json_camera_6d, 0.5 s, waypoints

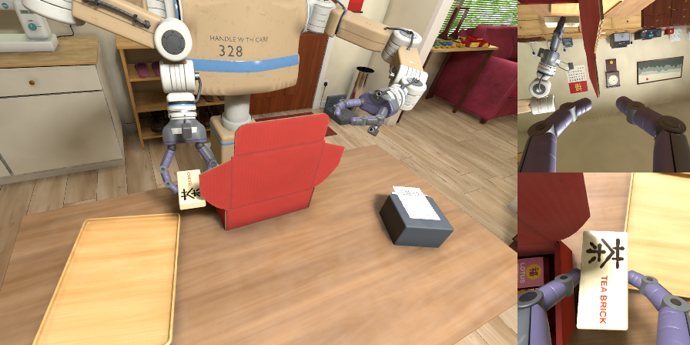R -155 29 599, 6 98 19, -96 11 -27, 49, tips 0 -33 146, 0 33 147. L 191 -122 574, -82 35 -46, 58 52 -63, 28, tips 0 23 146, 0 -22 146. Base. Camera 1353, 9 -77 -64
{"right": {"position": [-0.155, 0.029, 0.599], "rotation": [0.287, 0.167, -0.943, -0.956, 0.111, -0.271], "gripper": 0.049, "thumb": [0.000, -0.033, 0.146], "index": [0.000, 0.033, 0.147]}, "left": {"position": [0.191, -0.122, 0.574], "rotation": [-0.015, 0.781, 0.625, 0.576, 0.517, -0.633], "gripper": 0.028, "thumb": [0.000, 0.023, 0.146], "index": [0.000, -0.022, 0.146]}, "base": [0.000, 0.000, 0.000]}

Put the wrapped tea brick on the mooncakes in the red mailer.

{"right": {"position": [-0.022, 0.001, 0.659], "rotation": [0.392, 0.151, -0.907, -0.912, 0.194, -0.362], "gripper": 0.035, "thumb": [0.000, -0.018, 0.143], "index": [0.000, 0.012, 0.142]}, "left": {"position": [0.192, -0.123, 0.574], "rotation": [-0.015, 0.781, 0.625, 0.577, 0.517, -0.633], "gripper": 0.028, "thumb": [0.000, 0.023, 0.146], "index": [0.000, -0.022, 0.146]}, "base": [0.000, 0.000, 0.000]}
